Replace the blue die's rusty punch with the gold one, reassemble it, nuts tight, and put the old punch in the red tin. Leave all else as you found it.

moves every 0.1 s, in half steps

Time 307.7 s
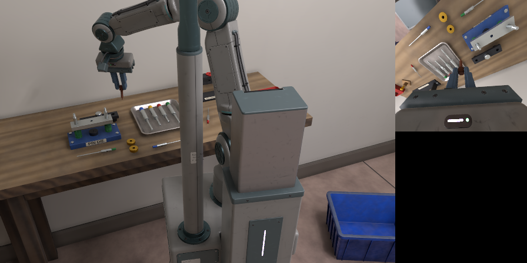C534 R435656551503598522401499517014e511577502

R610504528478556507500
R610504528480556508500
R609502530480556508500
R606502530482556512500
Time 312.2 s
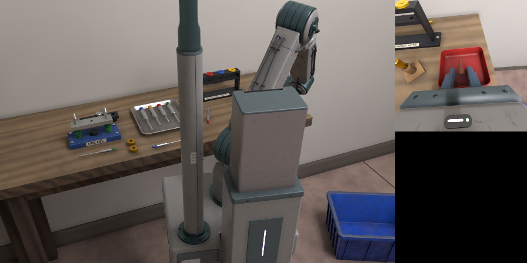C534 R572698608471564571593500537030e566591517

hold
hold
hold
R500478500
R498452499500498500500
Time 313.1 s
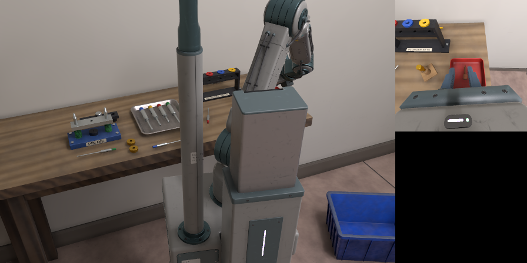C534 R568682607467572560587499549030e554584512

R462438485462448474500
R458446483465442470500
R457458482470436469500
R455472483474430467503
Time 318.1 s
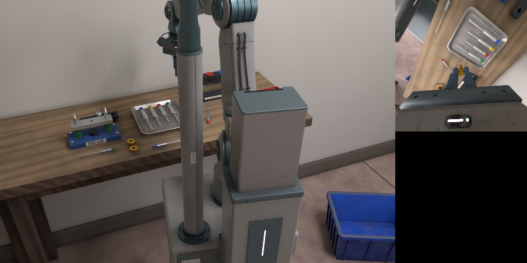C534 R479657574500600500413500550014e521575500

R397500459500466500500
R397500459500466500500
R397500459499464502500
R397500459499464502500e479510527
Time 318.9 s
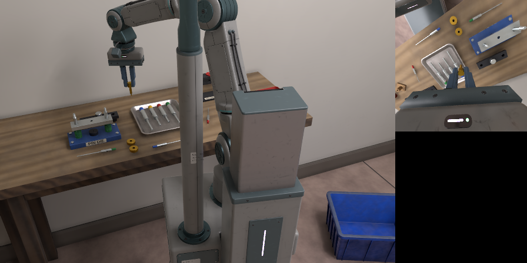C534 R436657556501600500400501501014e509579509

R395500458499464502500
R395500458500466500500
R396502461500466500500
R401506460502466501500
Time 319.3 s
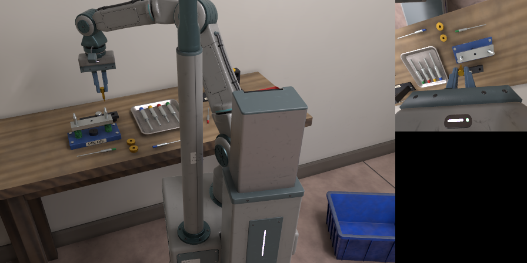C534 R414658547501600500403501476014e497586516

R421532466499472502500
R444560475499480502500
R472568490e477524523
R492554497
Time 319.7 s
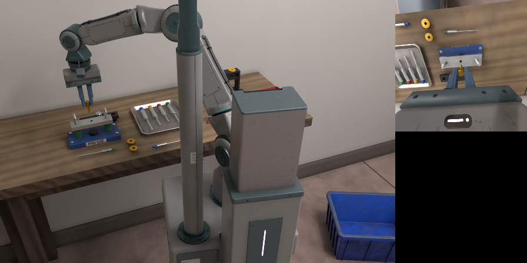C534 R404669543500600500406500465014e487592520

R502530501
hold
hold
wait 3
R501502498
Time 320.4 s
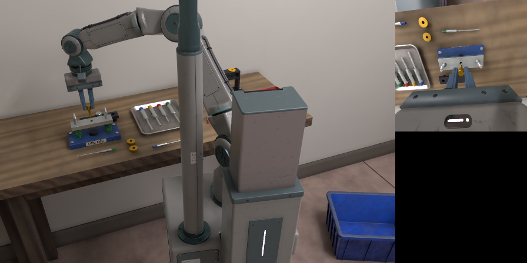C534 R404671543500600500406500465014e487593521

R502506497
R502508497
R501510498
R500510500
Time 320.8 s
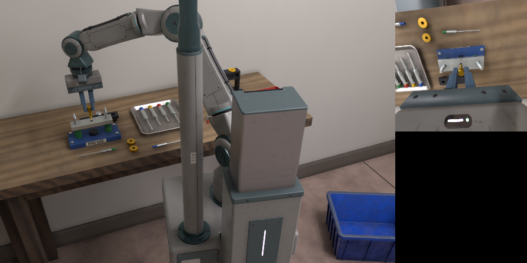C534 R404673542500600500406500465014e487593521

R500512500
R500512500
R500512500
R500510500
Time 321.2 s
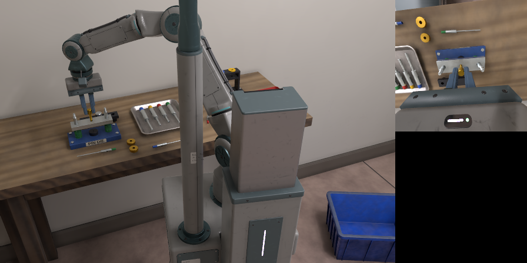C534 R404675542500600500406500465014e487593522

R502510501
R502512501
R501512498
R500512500
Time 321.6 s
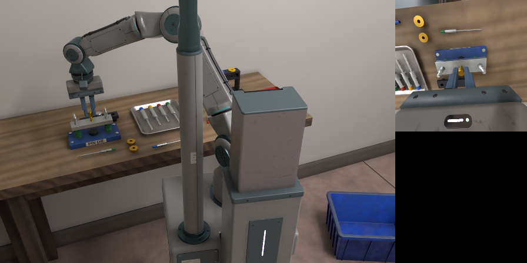C534 R404678542500600500406500465014e486594522

R500510500
R500512500
R501512498
R501512498
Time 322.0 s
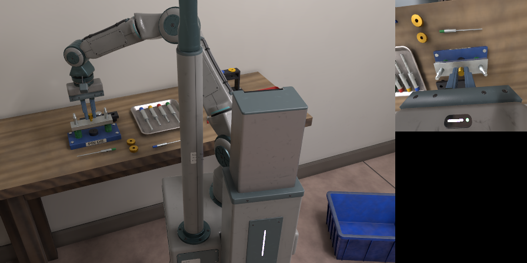C534 R404680542500600500406500465014e486594523

R501510498
R500510500
R500510500
hold
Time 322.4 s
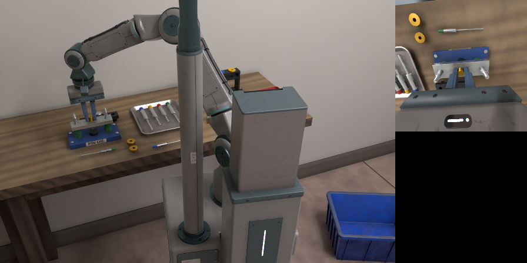C534 R404683542500600500406500465014e485595523

R501502498
hold
hold
R500500500
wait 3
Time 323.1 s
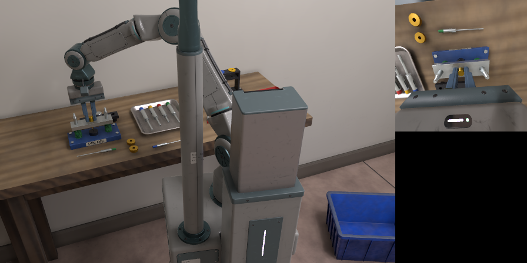C534 R404683542500600500406500465014e485595523

R500500500500500500518
hold
hold
hold
R500492500
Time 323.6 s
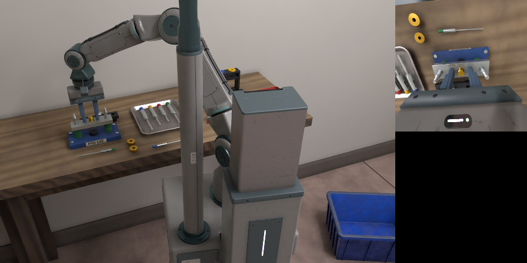C534 R404683542500600500406500465032e485595523

R500474500
R501452506
R501436520
R500438542500500500506
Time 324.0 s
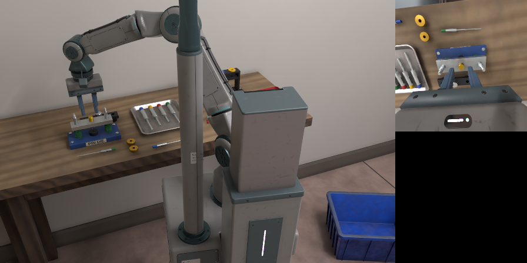C534 R404674544500600500406500465032e487593522

R501462569
R501492589500500500509
R500514598
R499530585
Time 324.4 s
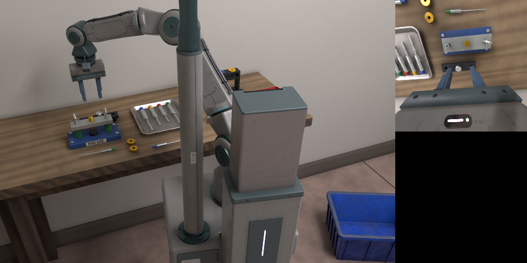C534 R404670561500600500406500465043e485599528

R499554553
R500570524
R501562506e496518519
R502542501
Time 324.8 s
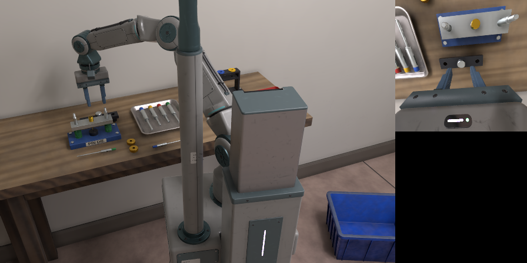C534 R404682568500600500406500465043e483604533

hold
R500506500
hold
hold
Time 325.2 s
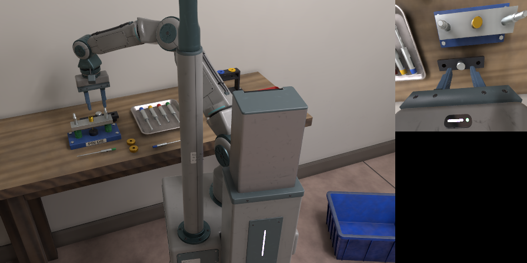C534 R404685568500600500406500465043e483605534

R501520498
R501540498
R501548498
R500538500
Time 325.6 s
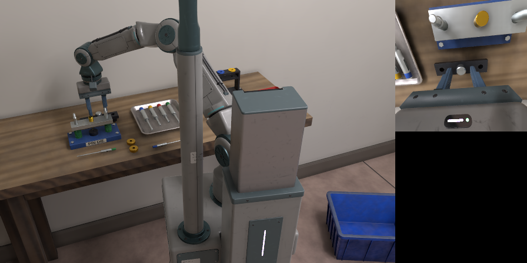C534 R404692568500600500406500465043e482607535

R500522500
hold
hold
R501500498500500500460
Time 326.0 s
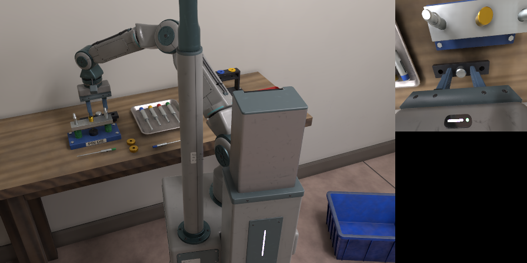C534 R404694568500600500406500465042e481608536

R500500500500500500460
R500500500500500500471
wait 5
R500474500
R500446500
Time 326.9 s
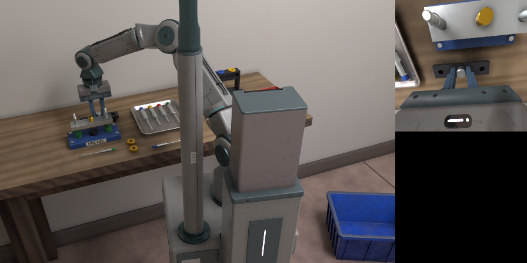C534 R404694568500600500406500465023e481607536

R500410500
R500390500
R500380497
R499386487
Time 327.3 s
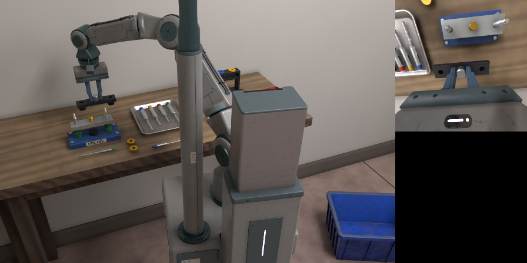C534 R404673568500600500406500465023e483602531

R498412457e512472472
R500442424
R502472403
R501492401
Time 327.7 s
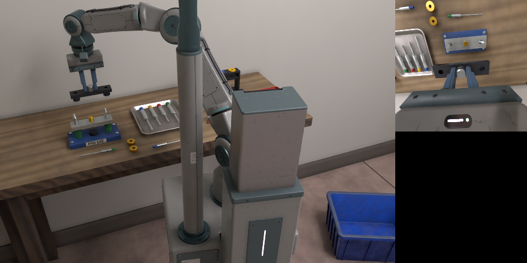C534 R404660554500600500406500465023e487595524

R501510422
R502516452
R502510480
hold
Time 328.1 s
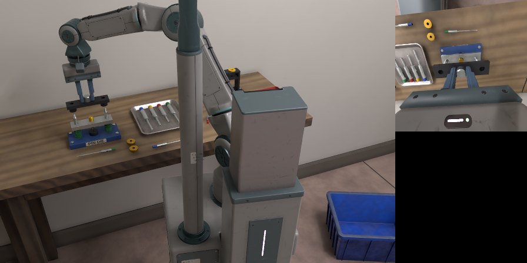C534 R404663543500600500406500465023e488591519

hold
hold
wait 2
R501508498
R501520498
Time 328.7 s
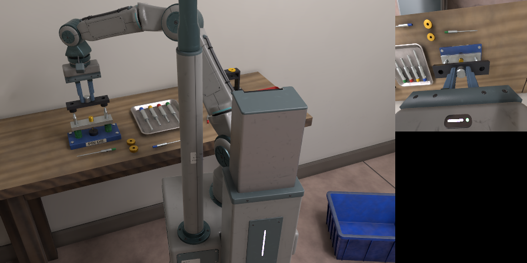C534 R404664543500600500406500465023e488591519

R503528500
R503530500
R501530498
R501530498
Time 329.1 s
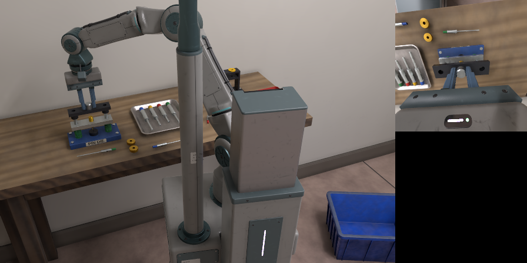C534 R404671542500600500406500465023e487592520

R502526501
R502520501
R501510498
hold
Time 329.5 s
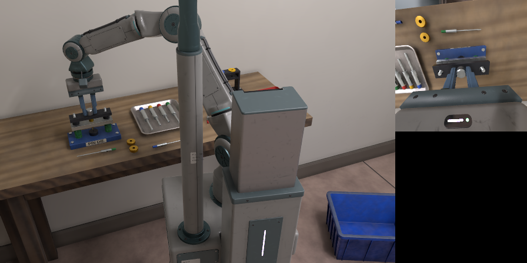C534 R405676543500600500406500465023e486593521

hold
hold
R500500500500500500521
hold
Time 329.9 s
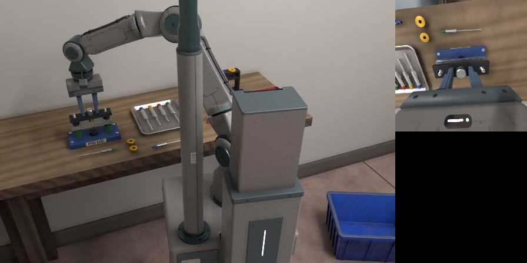C534 R405676542500600500406500465044e486593521

hold
hold
R502496501
R502474501
R507452497
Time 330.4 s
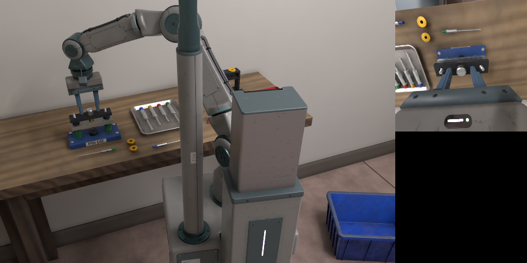C534 R405673543500600500406500465044e487593520

R537454479
R568470462e562454463
R592486449
R598496447
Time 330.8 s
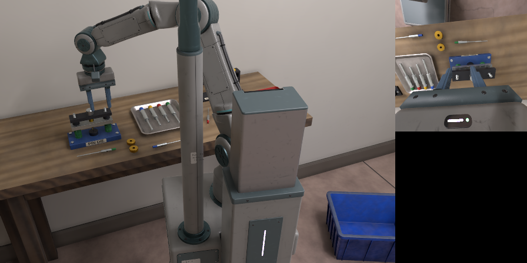C534 R419667535500600500406500465044e498584513

R600502445
R598508447
R588534454
R572562460
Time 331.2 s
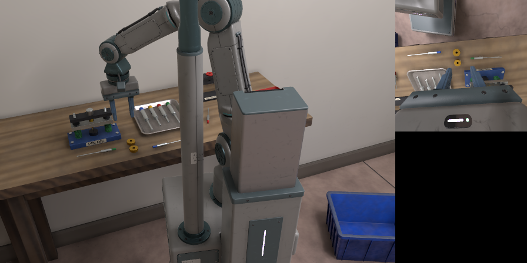C534 R438672525499600501406500465044e511575496

R542586475
R517594490
R504582498
R501560498
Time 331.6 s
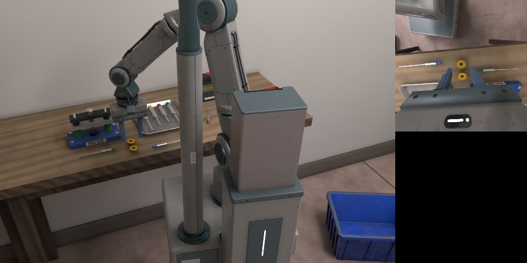C534 R442690523500600500406500465044e509577500

R500530500
hold
R500500500
hold
R500502500
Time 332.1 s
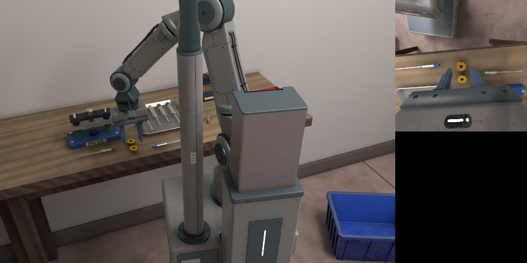C534 R442692523500600500406500465044e507578503

R500518500
R501536498
R501542498
R501536498
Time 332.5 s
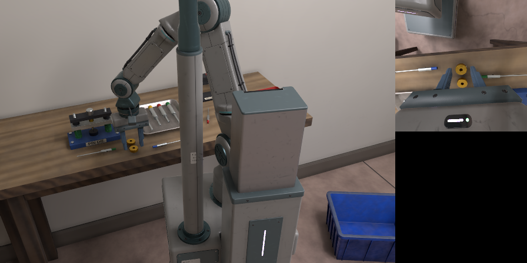C534 R442698522500600500406500465044e505580506

R500522500
hold
hold
R500498500500500500460
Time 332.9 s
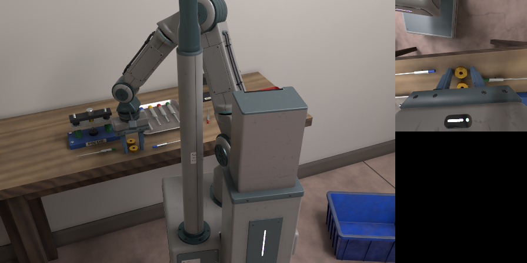C534 R442701522500600500406500465044e503581508

R500498500500500500460
R500498500500500500471
hold
R500500500
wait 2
R500474500
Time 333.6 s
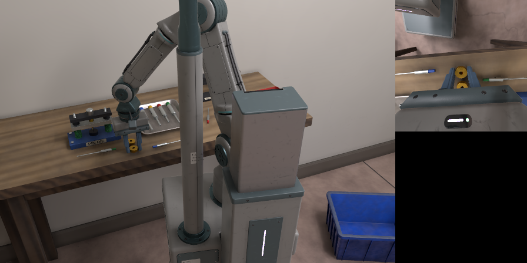C534 R442701522500600500406500465029e503581508

R500446500500494500500
R502416501500470500500
R502400501500442500500
R496392502498416499500
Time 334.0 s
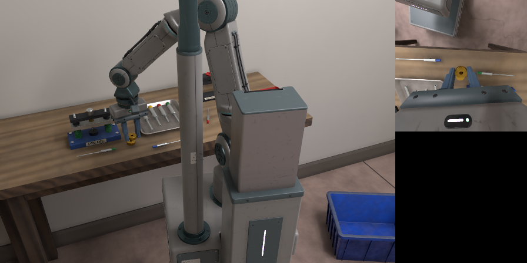C534 R442686523500600500416500446029e510576499

R490398503498398499500
R477420508498388499500
R462442512500384500500e501506530
R442466520500384500500e485518570
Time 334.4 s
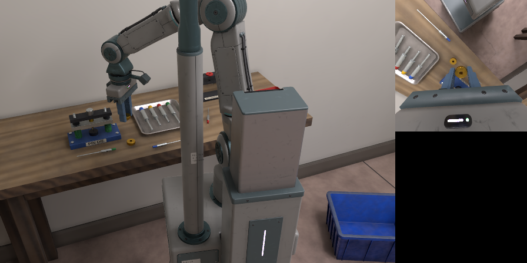C534 R438668524500600500477500403029e514575496

R430484527497384500500
R421496525497384500500
R417502527500386500500
R416504526502386501500
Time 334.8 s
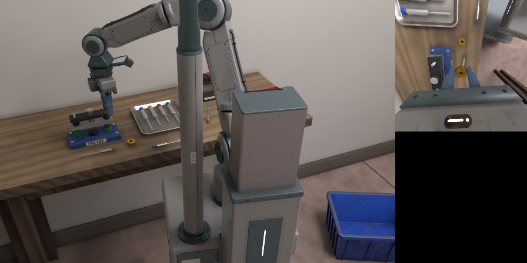C534 R422666529501600500556499417029e506583517

R416506526500386503500
R417504527499386502500
R416502529500386500500
R416504526500388500500
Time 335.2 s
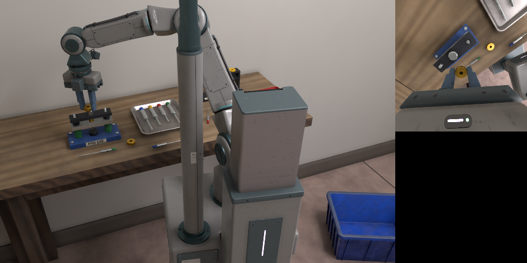C534 R405667535501600500599499484029e492598532

R422506524499392502500e432574538
R447514516500396503500e454560531
R471524509502408501500e476544524
R490516503502442501500
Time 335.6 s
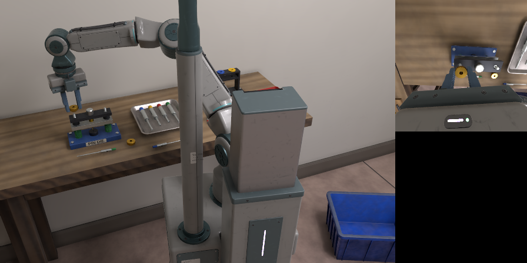C534 R393670538500600500584500554029e481610538

R497506500
hold
hold
R501508498
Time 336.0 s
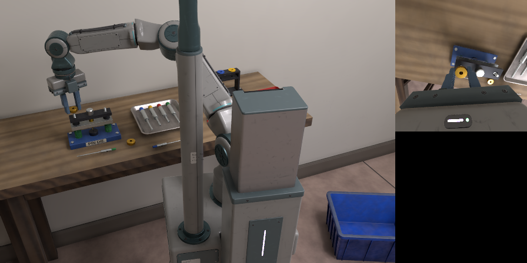C534 R393671538500600500578500562029e481611539

R501516498
R500522500
R502520501
R503514500498500499500
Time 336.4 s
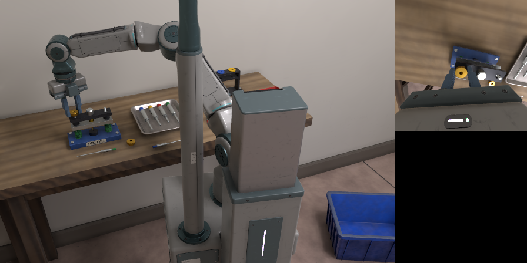C534 R392674538499600501579500562029e481612540

hold
hold
R503508500498548499500
R504508498498598499500
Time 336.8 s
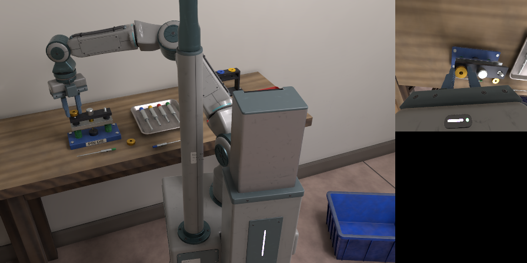C534 R392674538499600500590501544029e481612539

R503508500500624500500
R503508500501626498500e496480475
R501508498501626498500e494482477
R501508498500626500500
